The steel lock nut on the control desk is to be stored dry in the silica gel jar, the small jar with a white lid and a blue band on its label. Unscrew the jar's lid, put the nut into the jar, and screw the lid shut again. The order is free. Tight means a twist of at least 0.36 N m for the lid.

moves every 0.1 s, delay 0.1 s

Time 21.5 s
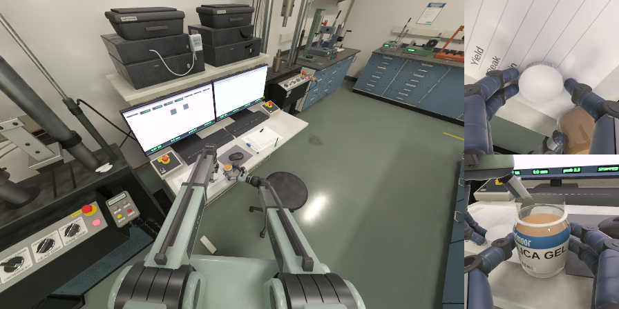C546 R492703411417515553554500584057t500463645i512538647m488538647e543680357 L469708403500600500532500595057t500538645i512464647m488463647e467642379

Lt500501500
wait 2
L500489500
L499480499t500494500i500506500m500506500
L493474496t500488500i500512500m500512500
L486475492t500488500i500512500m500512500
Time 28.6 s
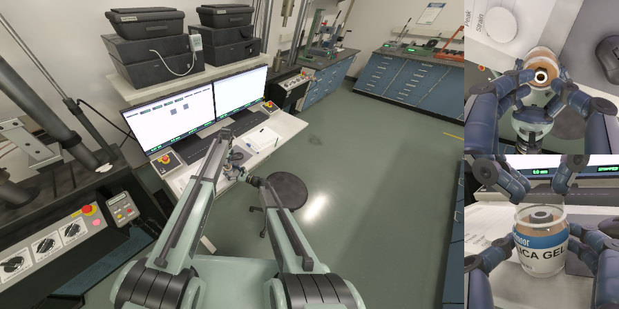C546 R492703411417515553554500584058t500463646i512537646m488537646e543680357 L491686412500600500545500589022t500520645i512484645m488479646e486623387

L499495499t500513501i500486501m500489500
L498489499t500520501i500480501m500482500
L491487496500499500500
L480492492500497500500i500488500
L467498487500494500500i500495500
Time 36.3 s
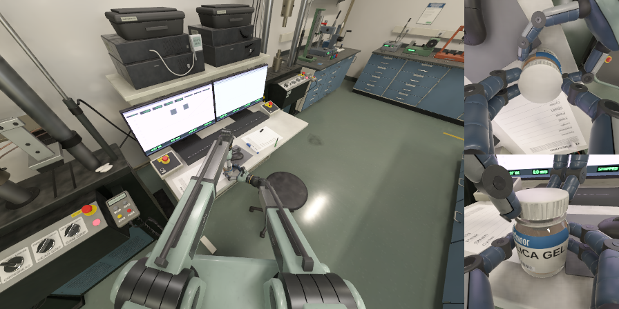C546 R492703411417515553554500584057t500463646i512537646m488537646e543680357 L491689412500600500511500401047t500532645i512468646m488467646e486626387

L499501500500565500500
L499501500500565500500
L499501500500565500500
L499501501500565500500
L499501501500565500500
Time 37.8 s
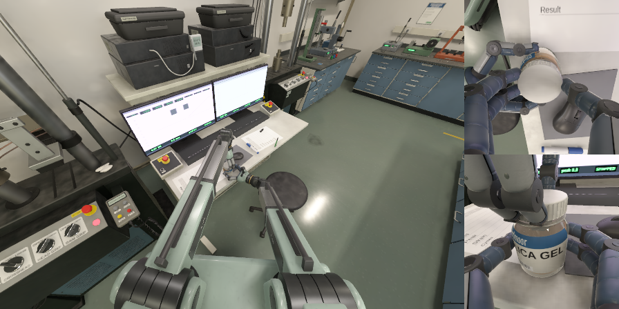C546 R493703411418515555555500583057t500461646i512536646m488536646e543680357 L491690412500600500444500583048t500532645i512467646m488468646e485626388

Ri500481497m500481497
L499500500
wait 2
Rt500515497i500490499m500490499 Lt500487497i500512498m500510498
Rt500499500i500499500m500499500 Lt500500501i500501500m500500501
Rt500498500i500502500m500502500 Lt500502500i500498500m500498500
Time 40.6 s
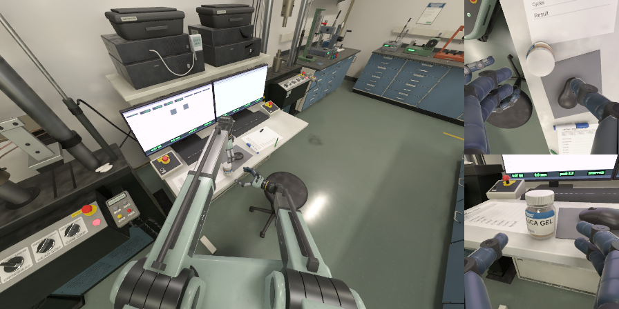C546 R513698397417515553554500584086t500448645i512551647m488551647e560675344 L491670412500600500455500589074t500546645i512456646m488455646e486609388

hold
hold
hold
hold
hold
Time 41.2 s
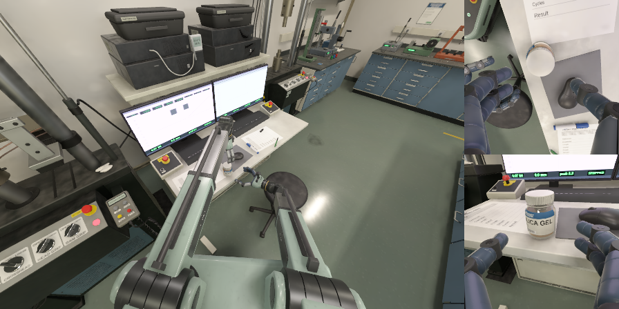C546 R513698397417515553554500584086t500448645i512551647m488551647e560675344 L491670412500600500455500589074t500546645i512456646m488455646e486609388

done
